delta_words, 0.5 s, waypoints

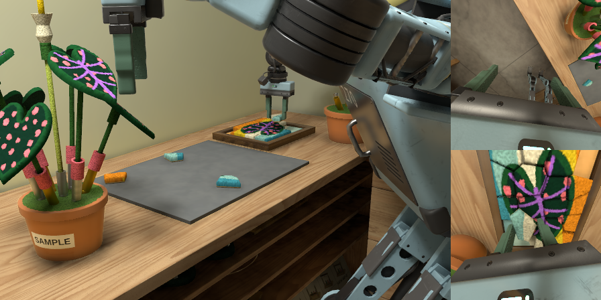R 174 389 1690, -1 100 0, -88 -1 47, 46. L -125 97 664, 0 100 1, -4 -1 100, 110. Base. Camera 470, 0 29 96, 100 2 0

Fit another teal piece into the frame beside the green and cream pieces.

R right 43 down 16 away 54 ccw 15 close 3 L right 0
